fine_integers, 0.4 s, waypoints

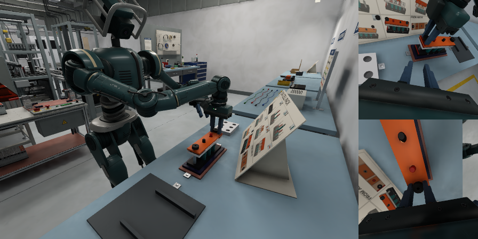R 555 21 102, 0 0 -100, -97 23 0, 24. L 460 126 123, 55 -59 -59, -61 -77 19, 28. Base. Camera 714 -645 428, -42 82 -38, 89 46 1
55501,2137,10196,-19450,24606,-17,2437,46028,12574,12293,23601,-6956,10702,2781,0,0,0

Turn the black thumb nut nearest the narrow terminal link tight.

55516,2125,10299,-19155,24796,115,3937,45999,12567,12314,23601,-6957,10705,2781,-5,23,0
